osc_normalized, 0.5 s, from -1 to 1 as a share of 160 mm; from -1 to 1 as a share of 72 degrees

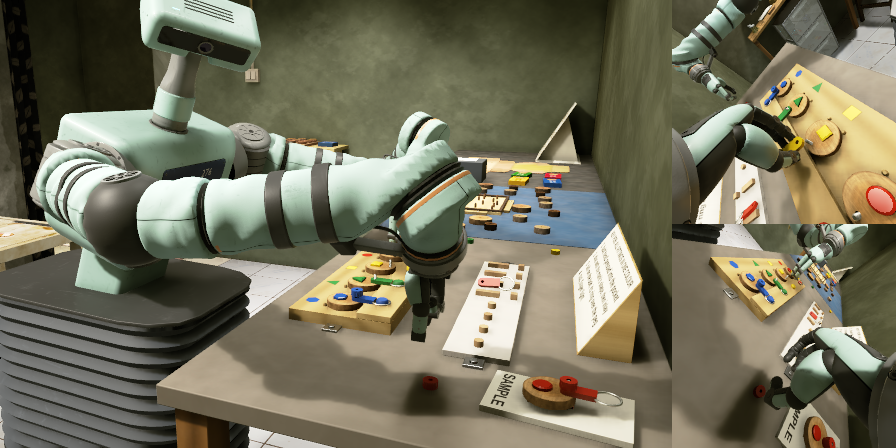R 654 -266 857, -1 1 -100, -4 100 1, 15, tips 14 20 91, 14 58 92, 5 36 62. L 543 50 860, 0 1 -100, -3 100 0, 11, tips 13 -27 104, 21 -50 106, 6 -51 105. Base. Camera 776 -846 1118, -35 91 -23, 93 37 1

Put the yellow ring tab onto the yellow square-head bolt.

[0.062, -0.067, -0.180, 0.000, 0.000, -0.041, 0.63, 0.000, 0.000, 0.000, 0.000, 0.000, 0.000, 0.000, 0.000, 0.000, -0.032, -0.016, -0.040, 0.000, 0.000, 0.000, 1.00, 0.000, 0.000, 0.000, 0.000, 0.000, 0.000, 0.000, 0.000, 0.000, 0.000, 0.000, 0.000]
